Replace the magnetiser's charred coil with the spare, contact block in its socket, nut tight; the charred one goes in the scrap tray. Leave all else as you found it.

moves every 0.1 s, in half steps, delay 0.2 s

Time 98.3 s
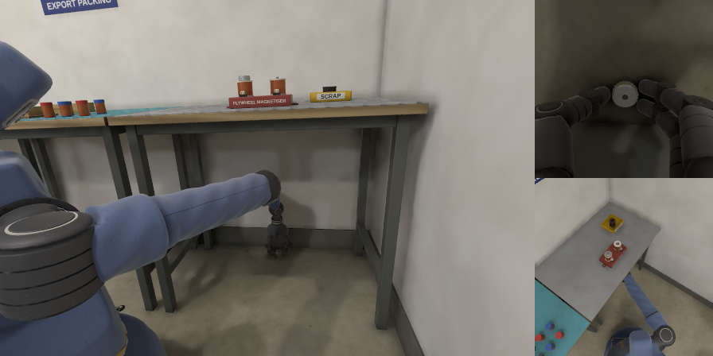C518 R504707560501600506401500516038t500470676i515529677m485530678e491574454

hold
Ri500499500
Ri500499500
hold
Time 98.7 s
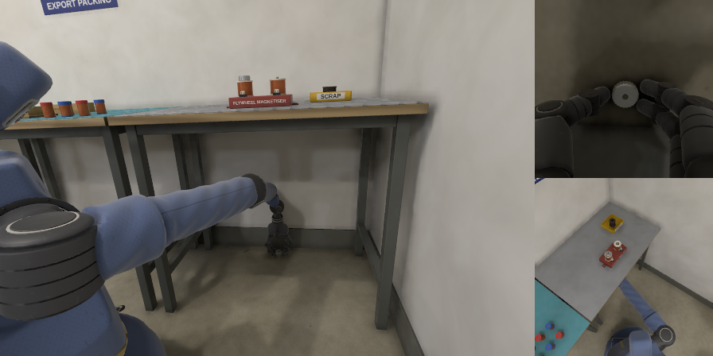C518 R504707560500600500401500517039t500469676i515532678m485530678e479578461

Rt500504501i500493501m500496501
Ri500491501
R500498500t500504500i500496500m500496500
Rt500499500i500493500m500494500
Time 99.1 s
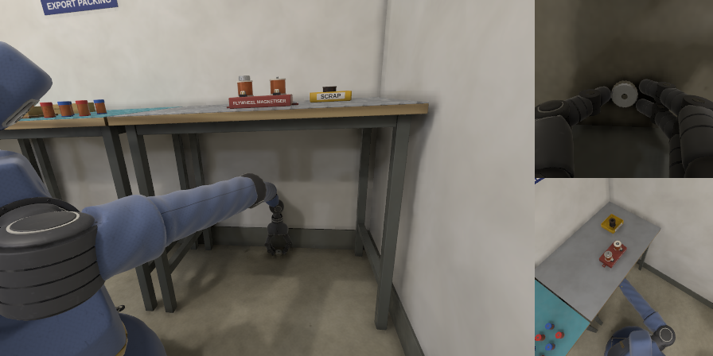C518 R504707560500600500401500517035t500471677i515530678m485528678e479578461

Rt500503499i500497499m500498499
Rt500509497i500493498m500495498
Rt500515495i500489496m500491496
Rt500515495i500488496m500488496
R501496499i500488496
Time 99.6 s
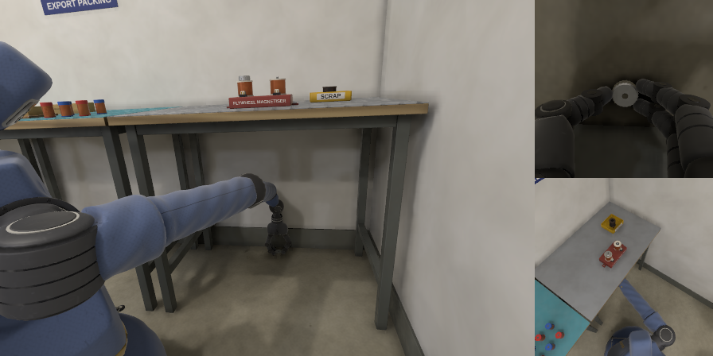C518 R503707561500600500401500517029t500474676i515526678m485525678e478578461

R501494499
R500490497
R497484497501498499500
R498478493504498498500
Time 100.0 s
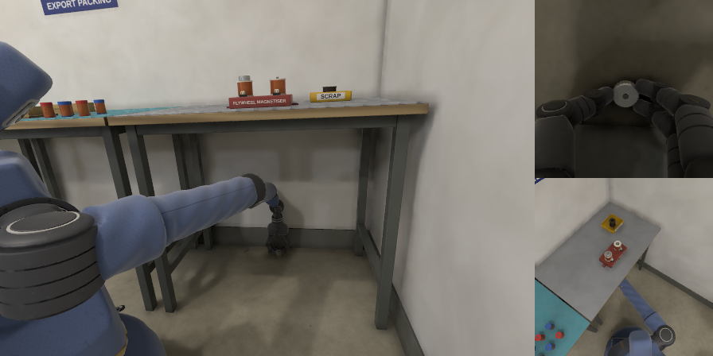C518 R504707560500600500401500517027t500475676i515525678m485524677e479578461

R497474483510500498500
R498470470513500498500
R494468462515500498500
R491472451520500499500
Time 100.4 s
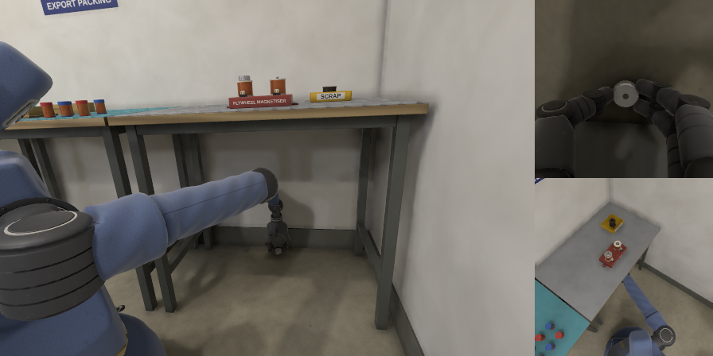C518 R504703558502600505401501516027t500475676i515525678m485524677e489572456

R491476439524500498500
R489480430524500498500e600480399
R486480416520500499500e587480401
R482482402514498500500e577484402
